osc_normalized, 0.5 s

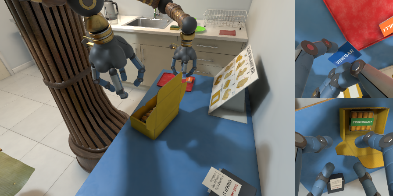R 533 -325 1099, 7 25 -97, 86 47 18, 65, tips 0 -42 179, 42 0 179, 0 42 179, -42 0 179. L 649 148 908, 0 0 -100, -30 95 0, 0, tips 0 -34 114, 29 0 181, 0 7 140, -30 1 181. Base. Camera 802 -721 1408, -33 71 -62, 92 39 -3

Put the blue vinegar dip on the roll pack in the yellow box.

[0.000, 0.000, 0.000, 0.000, 0.000, 0.000, 0.33, 0.000, 0.000, 0.000, 0.000, 0.000, 0.000, 0.000, 0.000, 0.000, 0.000, 0.000, 0.000, -0.064, -0.234, 0.024, 0.004, 0.002, 0.548, 1.00, 0.000, 0.000, 0.000, 0.000, 0.000, 0.000, 0.000, 0.000, 0.000, 0.000, 0.000, 0.000, 0.000, 0.000, 0.000]
